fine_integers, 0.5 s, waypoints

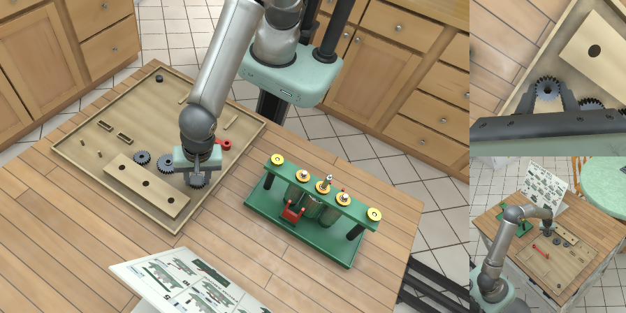R 583 81 19, 0 0 -100, 65 -76 0, 39. Base. Camera 924 331 718, -54 -25 -81, -54 84 10
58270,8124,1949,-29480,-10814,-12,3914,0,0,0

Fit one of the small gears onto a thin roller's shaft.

57425,11243,7604,-29483,-10815,-26,2925,3,41,0
